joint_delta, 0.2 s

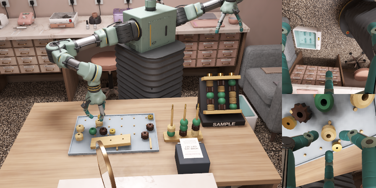R joints 105 104 -110 118 -129 106 -15, 260 -538 68, 0 0 -100, -100 7 0, 45, tips 0 -31 147, 26 15 147, -27 16 147. L joints 120 58 -81 118 -115 145 -80, 351 285 340, 0 0 -100, 0 -100 0, 142, tips 0 82 147, 71 -41 147, -71 -41 147. Torso joints 324. Base. Camera 1208 -1007 859, -66 52 -54, 62 78 -2

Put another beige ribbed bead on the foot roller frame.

R494496458493508438530501t500500500i499500499m500499500 B500500500
